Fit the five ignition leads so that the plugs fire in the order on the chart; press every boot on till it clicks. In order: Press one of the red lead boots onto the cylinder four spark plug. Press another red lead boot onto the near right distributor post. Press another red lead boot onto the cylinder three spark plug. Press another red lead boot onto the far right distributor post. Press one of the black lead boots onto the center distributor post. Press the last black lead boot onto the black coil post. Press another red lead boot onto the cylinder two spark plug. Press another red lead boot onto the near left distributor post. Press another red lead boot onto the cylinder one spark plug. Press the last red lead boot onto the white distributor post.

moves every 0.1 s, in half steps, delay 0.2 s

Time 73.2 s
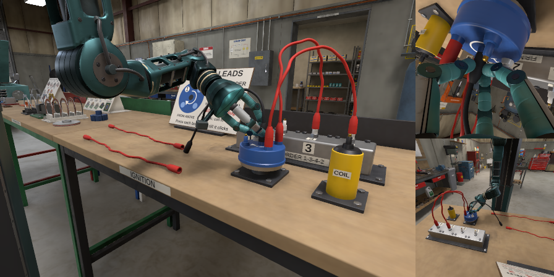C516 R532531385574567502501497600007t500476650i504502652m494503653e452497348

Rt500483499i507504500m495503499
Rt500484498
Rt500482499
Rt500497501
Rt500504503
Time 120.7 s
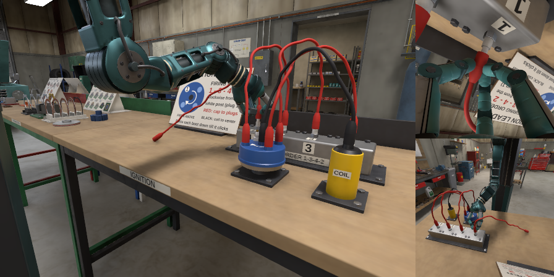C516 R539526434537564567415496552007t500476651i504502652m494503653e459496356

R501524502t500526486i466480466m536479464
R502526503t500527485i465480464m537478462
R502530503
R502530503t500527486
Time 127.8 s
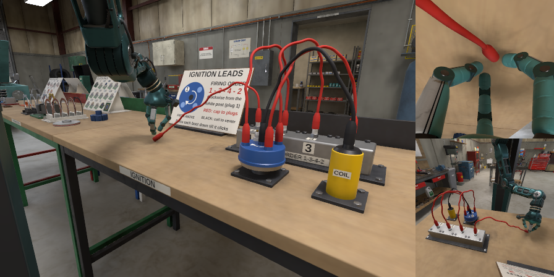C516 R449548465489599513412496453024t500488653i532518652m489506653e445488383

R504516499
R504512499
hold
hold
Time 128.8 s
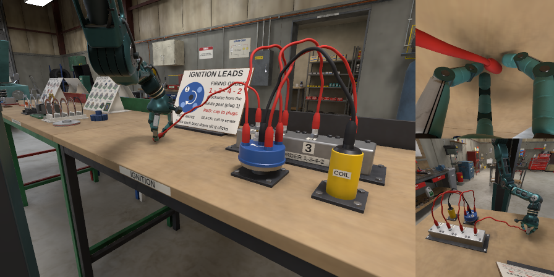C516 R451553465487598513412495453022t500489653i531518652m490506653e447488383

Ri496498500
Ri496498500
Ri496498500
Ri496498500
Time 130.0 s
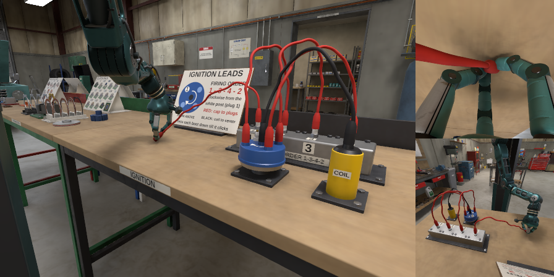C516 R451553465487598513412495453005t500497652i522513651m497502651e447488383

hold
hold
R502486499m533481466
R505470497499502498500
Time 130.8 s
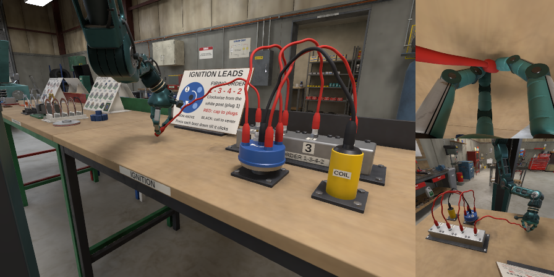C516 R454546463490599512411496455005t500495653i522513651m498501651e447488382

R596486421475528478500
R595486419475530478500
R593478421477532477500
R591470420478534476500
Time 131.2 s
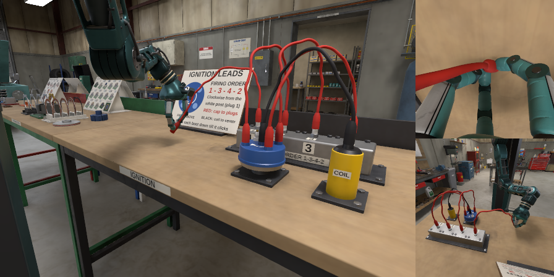C516 R472541448504600498404503472005t500496652i522513651m498501650e450490379

R589468418480534475500
R589472418479534473500
R592474422479534473500
R596472424479534473500
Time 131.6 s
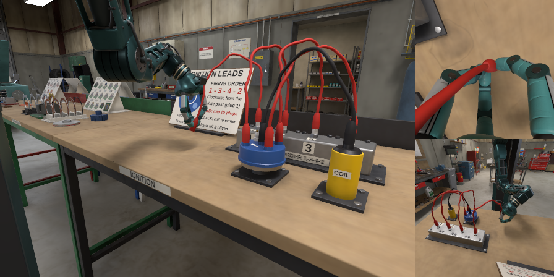C516 R491535431518597481402517493004t500496652i522513651m499501650e453491376

R596464428482532474500
R597458433485530474500
R596454431485530474500i466480476
R593456431485532474500
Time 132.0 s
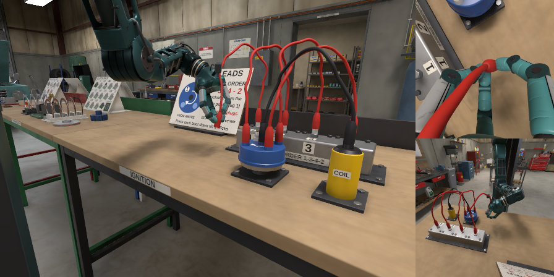C516 R513527414529588462408537515004t500496652i522513651m499501650e460490376

R583466430485530474500
R573478437486526476500
R548498454490518482500
R524514476496510491500
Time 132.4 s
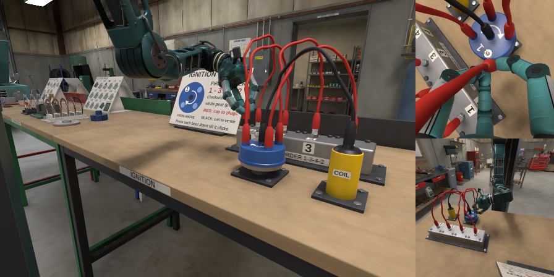C516 R531520399534578447420554528004t500495652i522513651m499501650e466489377

R506514491
R502506499
hold
hold
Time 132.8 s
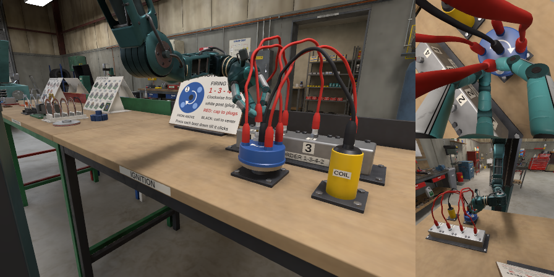C516 R534521395534575444424557531004t500495652i522513651m499501650e468489376

R500500500
hold
hold
hold
Rm531482468
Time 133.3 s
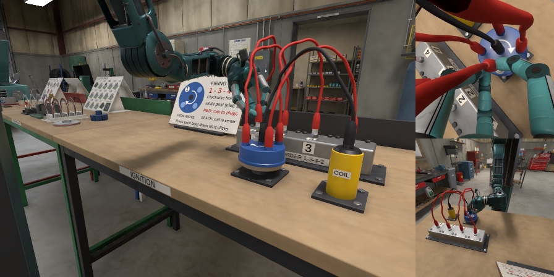C516 R534521396534575444424557530004t500495652i522513651m499501650e468489376

hold
hold
hold
hold
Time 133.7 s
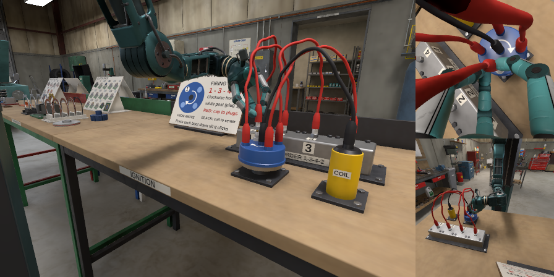C516 R534521396534575444424557530004t500495652i522513651m499501650e468489376

hold
R500508500507504503500
R501516502513508505500
R503520501512506504500
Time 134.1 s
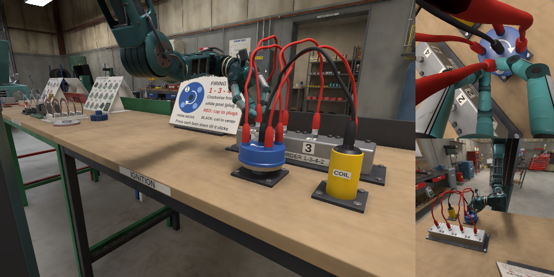C516 R534522396533576445424556532004t500495652i522513651m499501650e468489376

R502520499
R499522498
R500522500
R500520500
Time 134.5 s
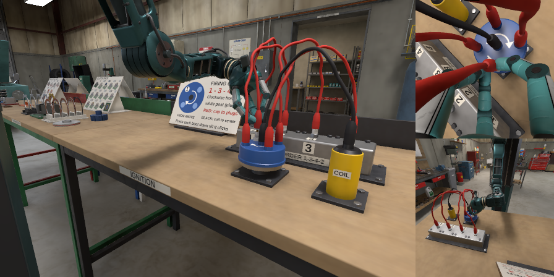C516 R534526396531580448424553537004t500495652i522513651m499501650e468489376

R500518500
R500518500
R501520497
R501522494
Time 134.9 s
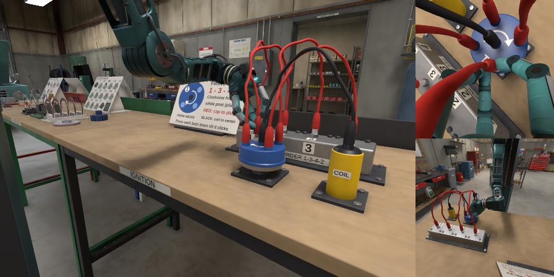C516 R534530396531580448424554537004t500495652i522513651m499501650e469488376

R501522494i466480477
R501524494
R503524493
R503520493
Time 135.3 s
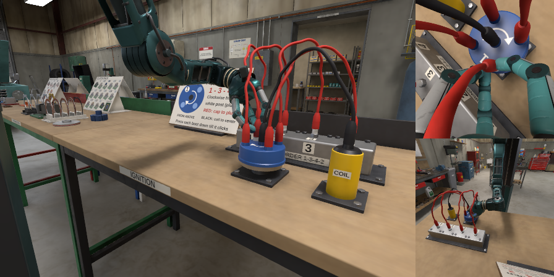C516 R534532396532579448424554537004t500495652i522513651m499501650e469488377

Ri466480476
R501512494
R499506496
R499500496
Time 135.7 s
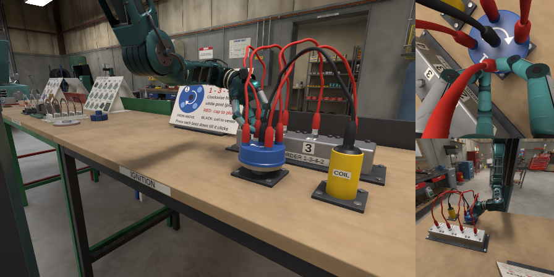C516 R534532396532579448424554537005t500495653i522513650m499501650e469488377

R499494498
R499494498
hold
hold
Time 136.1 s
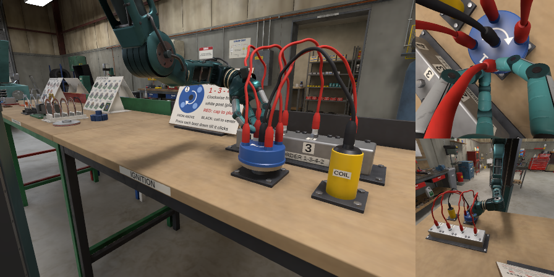C516 R534532396531580448424553537005t500495652i522513651m498501650e469489376

Rt500495499i501500498m499500498
Rt500491500i509505499m490506502
Ri508505497
Rt500497500i509505498m493504503
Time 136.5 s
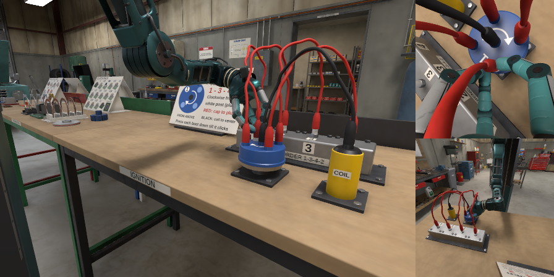C516 R534532396531580448424554537008t500493652i523513650m497501650e469489376

R500500500i507504501
Ri503502503
Ri500500504
hold
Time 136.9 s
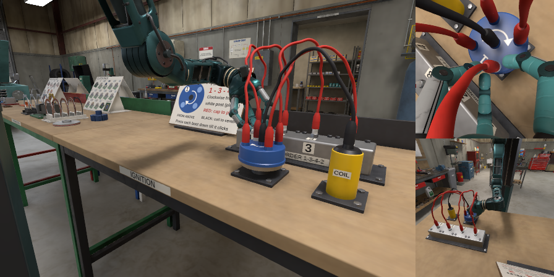C516 R534531396531580448424553537025t500487652i533519649m489506653e469489376

hold
hold
R494496512t500491500i487492500m492505499
R485490525t500485500i492495500m487508499
R473482548t500481500i498499500m483510500
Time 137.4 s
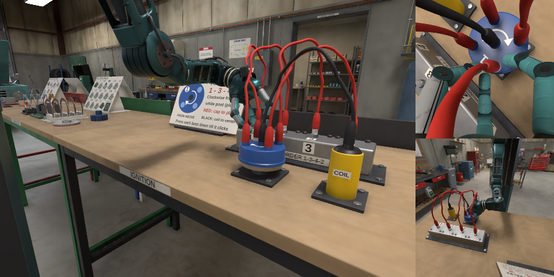C516 R534531396531580448424553537025t500487652i532519652m489506653e469489376

R461480566t500481500i509505500m482510501
R442482574497492499500t500482500i514508500m483510500
R424488565496484498500t500482500i516509500m483510500
R406494536496468498500t500484500i515509500m485509500
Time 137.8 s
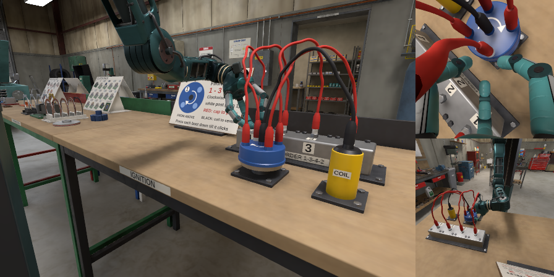C516 R529528404531580448424554537046t500468652i527516653m474515653e468486382

R394498505496452498500
R386496487497444499500
R386490487500442500500
R396492487502444503500
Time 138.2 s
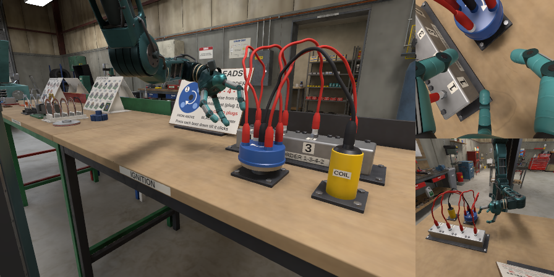C516 R511527414543577454419556518086t500448652i544526653m456526653e457490379

R410496490502448506500
R439492493502464506500
R469484497501482504500
R489488498499494503500
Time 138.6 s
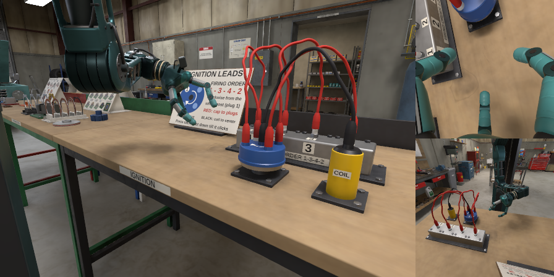C516 R490525411557578475418555486090t500447652i546527653m454527653e448496358

hold
R500500500
hold
hold
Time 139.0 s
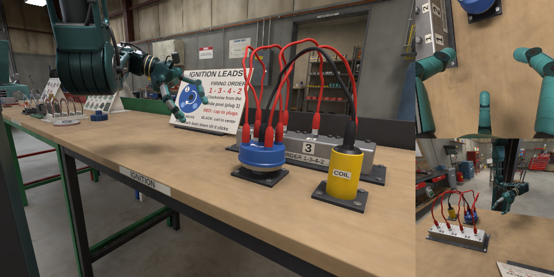C516 R486523411557579480418554479090t500447652i546527653m454527653e447497354

hold
hold
hold
hold
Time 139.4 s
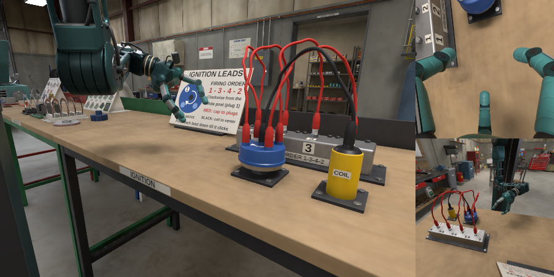C516 R486523411557580480418553479090t500447652i546527653m454527653e447497355

hold
hold
hold
hold
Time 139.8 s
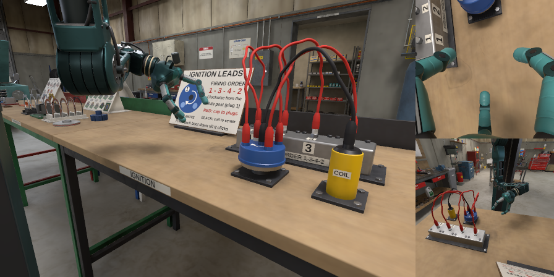C516 R486523411557580480418553479090t500447652i546527653m454527653e447497355

done
